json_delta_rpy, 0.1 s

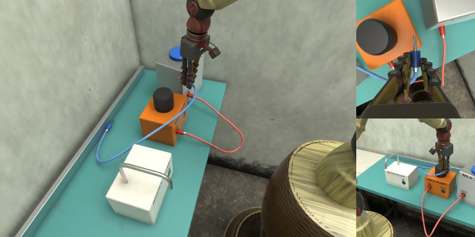R 579 -169 238, 12 -3 -99, -34 -94 -1, 18. Base. Camera 352 452 749, 28 -62 -74, -92 -39 -2

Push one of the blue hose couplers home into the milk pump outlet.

{"arm": {"position": {"x": -15.6, "y": -0.9, "z": -15.5}, "rotation": {"roll": -0.3, "pitch": 0.1, "yaw": 3.3}, "grip": 0.00}}
